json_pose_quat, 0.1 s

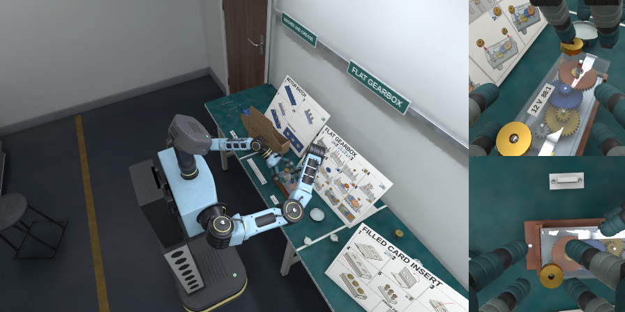R 533 -71 126, -24 2 -97, 3 100 1, 29, tips 19 -22 131, 19 22 131, -19 23 131, -19 -22 131. L 535 24 88, 39 -76 -53, -89 -45 0, 75, tips 19 45 131, 19 -46 131, -19 -47 131, -19 46 131. Base. Camera -24 -658 1259, 24 60 -76, 91 -42 -4
{"right": {"position": [0.533, -0.071, 0.126], "rotation": [0.119, -0.016, -0.993, -0.006], "gripper": 0.029, "thumb": [0.019, -0.022, 0.131], "index": [0.019, 0.022, 0.131], "middle": [-0.019, 0.023, 0.131], "ring": [-0.019, -0.022, 0.131]}, "left": {"position": [0.535, 0.024, 0.088], "rotation": [0.252, 0.745, -0.458, 0.415], "gripper": 0.075, "thumb": [0.019, 0.045, 0.131], "index": [0.019, -0.046, 0.131], "middle": [-0.019, -0.047, 0.131], "ring": [-0.019, 0.046, 0.131]}, "base": [0.000, 0.000, 0.000]}

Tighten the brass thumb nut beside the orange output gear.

{"right": {"position": [0.532, -0.071, 0.122], "rotation": [0.076, 0.153, -0.985, 0.012], "middle": [-0.019, 0.022, 0.132]}, "left": {"thumb": [0.019, 0.046, 0.131]}}
